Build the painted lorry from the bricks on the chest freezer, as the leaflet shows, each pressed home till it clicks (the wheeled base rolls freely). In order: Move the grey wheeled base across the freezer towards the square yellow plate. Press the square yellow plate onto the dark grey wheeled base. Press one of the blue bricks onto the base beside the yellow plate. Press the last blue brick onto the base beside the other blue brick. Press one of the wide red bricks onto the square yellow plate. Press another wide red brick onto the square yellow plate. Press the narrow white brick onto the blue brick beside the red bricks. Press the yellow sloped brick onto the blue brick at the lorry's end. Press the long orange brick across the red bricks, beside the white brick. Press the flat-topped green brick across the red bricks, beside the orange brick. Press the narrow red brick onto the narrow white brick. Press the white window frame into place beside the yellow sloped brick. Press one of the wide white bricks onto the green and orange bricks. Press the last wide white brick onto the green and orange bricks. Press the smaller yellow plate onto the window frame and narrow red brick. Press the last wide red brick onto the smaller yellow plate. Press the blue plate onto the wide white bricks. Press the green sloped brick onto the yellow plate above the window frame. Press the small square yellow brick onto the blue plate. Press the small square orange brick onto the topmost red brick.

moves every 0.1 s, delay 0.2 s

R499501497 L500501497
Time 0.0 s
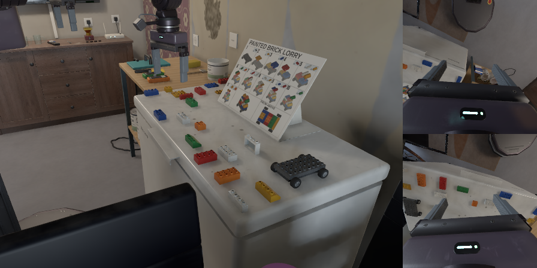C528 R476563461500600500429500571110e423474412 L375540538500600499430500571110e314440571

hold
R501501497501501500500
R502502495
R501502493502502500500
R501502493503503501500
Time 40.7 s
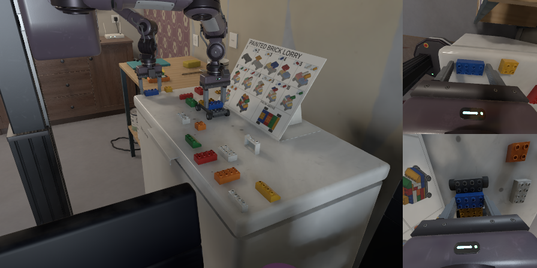C528 R513610521499600501410500456063e498510454 L441618582500600500590500543068e384508606

hold
hold
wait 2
R499496499 L500497498
R499491499 L502491496
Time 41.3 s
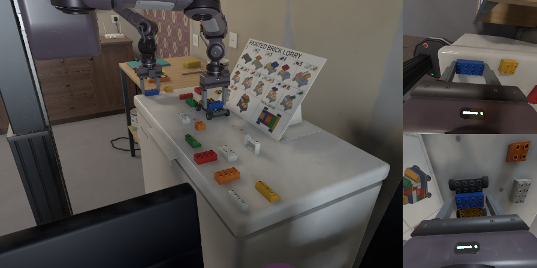C528 R513610521499600502410500456075e499510454 L441618582500600500590500543062e384508606

R500482498 L509477490
R500476498 L518466482e517485499
R499480498 L530464471
R499489494500498500469 L540468462
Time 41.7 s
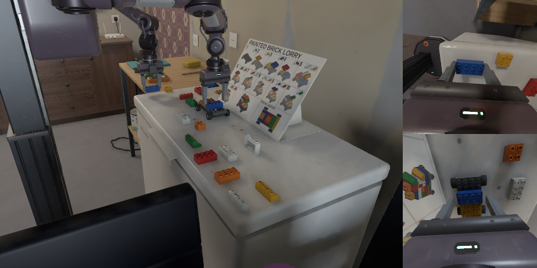C528 R513604521500600502410500456075e499508452 L444610579500600500590500544062e385507606

R498496486500493500500 L545481457
R497500475500488500500 L548492455
R494501460500480500500 L548498453e559499471
R492500447500473500500 L548500453e556498466
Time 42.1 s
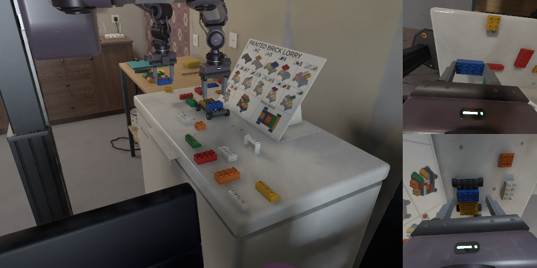C528 R513599517500600502414500450075e500504449 L462599563500600500590500543062e403502602

R490501438500468500500 L548500453e553497459
R489501434500466500500 L547500453e549494454
R489501434500466500500 L548501455500501500500e545497449
R490501435499466500500 L548501456e540503446
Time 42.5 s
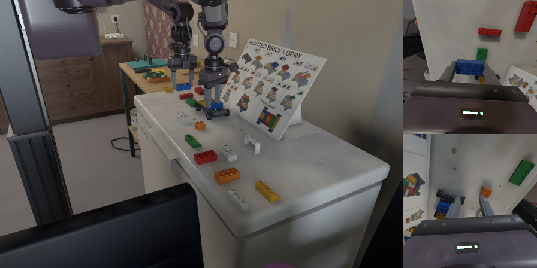C528 R510599493499600502442501418044e502500429 L484599543499600500590501543062e428502588

R490503435499466499500 L547502456e534507440
R489506436500466499500e476503442 L544504458e528509438
R489512438500466500500e470513442 L537507465e520511439
R490518440499467500500e468517449 L528509474e512511446
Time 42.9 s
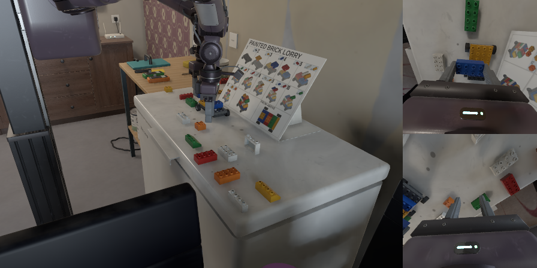C528 R506600464500600501490501401044e497496403 L505599523499600500590501543062e446503564

R491522449499473499500e470516461 L517509485
R493521462499479499500 L508508494
R496515478499486500500 L501509500
R498508490499493500500 L499509502
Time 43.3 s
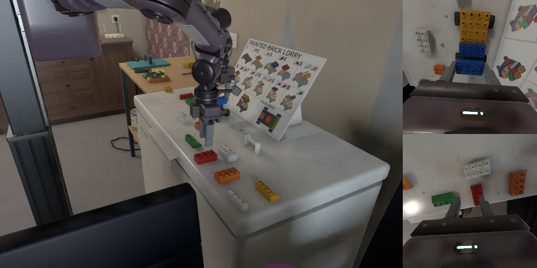C528 R503607442500600501530501405044e483503380 L516602513499600500590501543062e452508541

L498510502
R499501499 L498509501500500499500
R499500499 L497506501
L497503502
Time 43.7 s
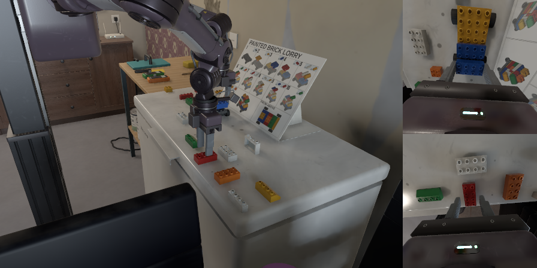C528 R502611435500600500543500409044e479504376 L517607513499600500590501543062e452511539

hold
hold
hold
hold
hold
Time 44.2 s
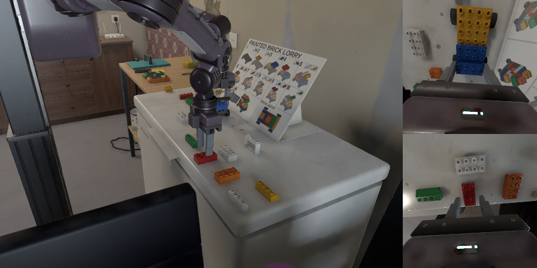C528 R502611435500600500542500409044e479504376 L517608514500600500590500543062e452512540

R498501502 L496500502
hold
L497500502
hold
hold
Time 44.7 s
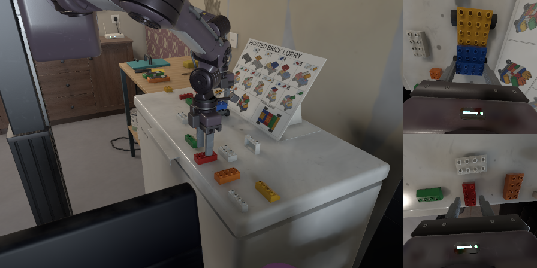C528 R502611436500600500542500409044e479504376 L517608514500600500590500543062e452512541

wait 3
L498501501
L498502502500499500500
L498502502
L498502501
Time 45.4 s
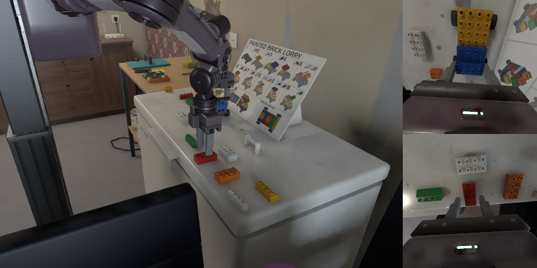C528 R502611436500600500542500409044e479504376 L516608514500600500590500543062e452512541

L498502500
L498502500
L498502501
L498503501
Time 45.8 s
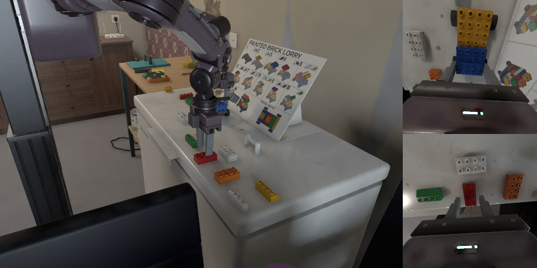C528 R502611436500600500542500409044e479504376 L516609514500600500590500544062e452512541

L498505501
L498507501
L498509501
R500501501 L498511501
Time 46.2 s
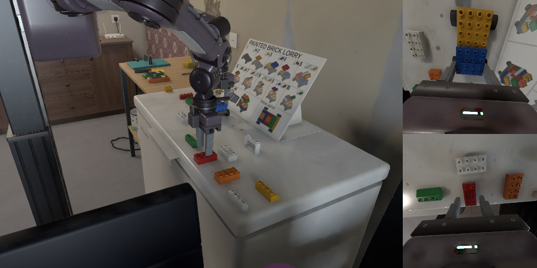C528 R502611435500600500542500409044e479504376 L517609514500600500590500543062e452513540

L498513501
L498514501
L498513501
L497514502
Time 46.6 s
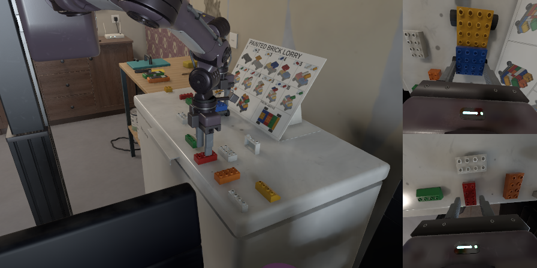C528 R502611435500600500542500409044e480504377 L517610514500600500590500543062e452513539

hold
hold
hold
hold
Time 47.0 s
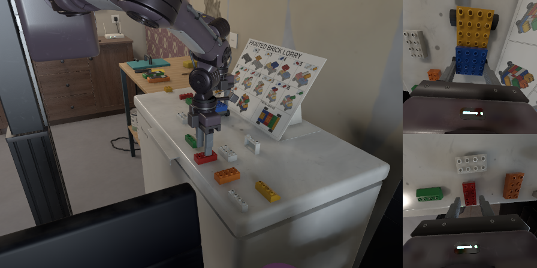C528 R502611435500600500542500409044e480504377 L517610514500600500590500543062e452514539

hold
hold
hold
hold
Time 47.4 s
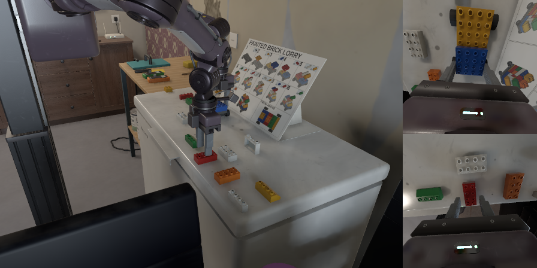C528 R502611435500600500542500409044e480504377 L517610514500600500590500543062e452514539

hold
hold
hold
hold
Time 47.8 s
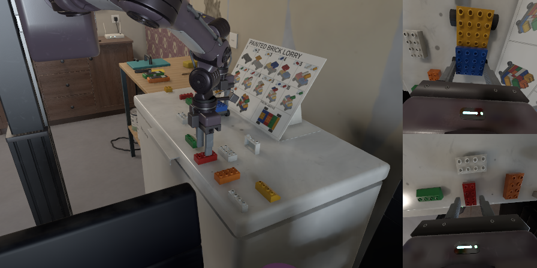C528 R502611435500600500542500409044e480504377 L517610514500600500590500543062e452514539

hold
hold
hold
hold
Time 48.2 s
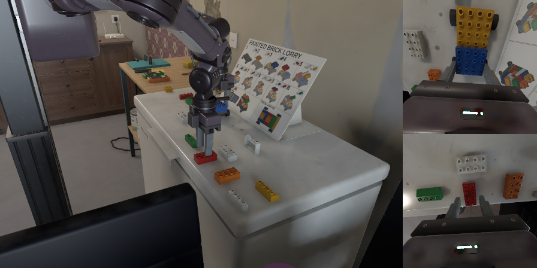C528 R502611435500600500542500409044e480504377 L517610514500600500590500543062e452514539

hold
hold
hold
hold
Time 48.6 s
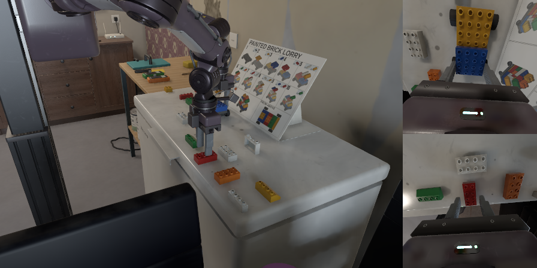C528 R502611435500600500542500409044e480504377 L517610514500600500590500543062e452514539

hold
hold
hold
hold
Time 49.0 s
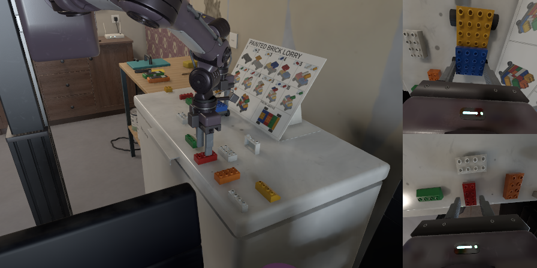C528 R502611435500600500542500409044e480504377 L517610514500600500590500544062e452514539

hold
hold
R501505501 L497507502
R501508502500499500500 L497502502
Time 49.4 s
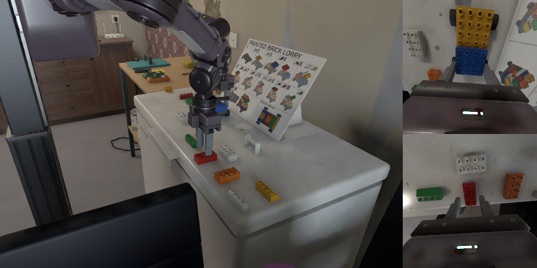C528 R502611435500600500542500409044e480504377 L517610514500600500590500544062e452514539

R501511502 L498500501
R500512501
R498511500
R498509500501500499475 L497500500500500500513
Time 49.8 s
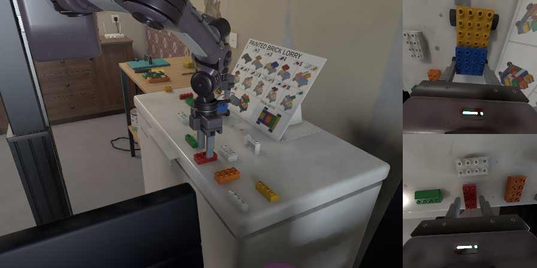C528 R503613436500600500543500410044e481505378 L517610514500600500590500544062e452513540

R498507500
R499504500
hold
hold
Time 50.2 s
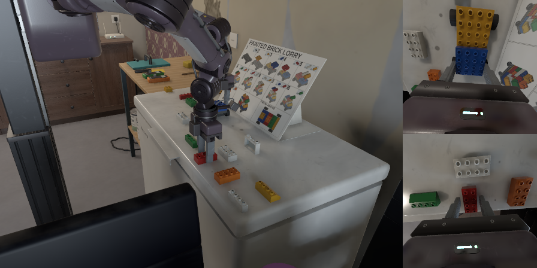C528 R503617436500600501543500410044e481506378 L517610514500600500590500544062e452513540

hold
hold
hold
R498497501 L498496501
R499491502 L498491501
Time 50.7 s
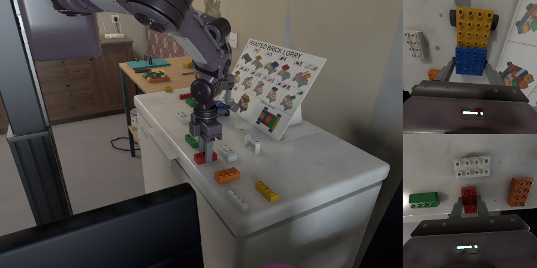C528 R503618436500600501543500410030e482506379 L517610514500600500590500544075e452513540

R500477508500503500500 L497482504500502500500
R500465518500508500500 L496477509500505500500
R501459533499515500500 L493481520500512500500
R503462547499521500500 L490490533500520500500
